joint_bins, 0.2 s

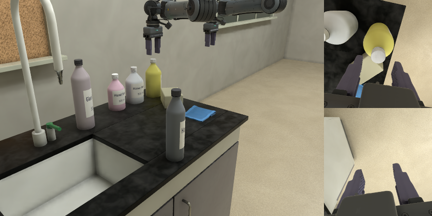R joints -20 -2 7 111 -8 -90 1, 310 -270 229, 0 0 -100, 0 -100 0, 51. L joints -4 5 -25 99 45 -95 -19, 378 173 238, 0 0 -100, 0 -100 0, 53. Torso joints 786. Base. Camera -539 1198 503, 59 -71 -39, -77 -64 0

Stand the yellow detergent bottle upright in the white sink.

128 128 128 128 128 128 128 139 125 117 139 116 123 143 121 137 128 128 128 128
